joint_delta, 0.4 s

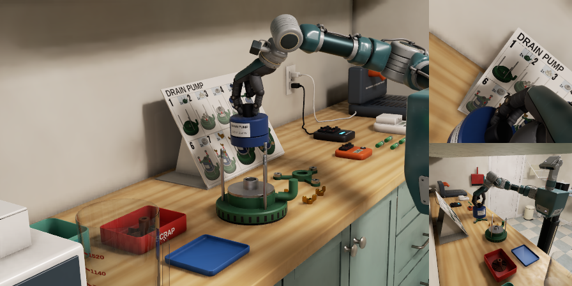R joints 102 42 -82 94 71 -82 52, 626 -130 223, 0 1 -100, 100 0 0, 21, tips 14 29 124, 25 65 125, 5 65 124, -10 43 56, -22 42 51. Torso joints 653. Camera -275 1090 523, 62 -74 -25, -77 -63 -3

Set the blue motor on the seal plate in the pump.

R564433518557540410608486t505532487i496483494m500486494r500500500l500500500
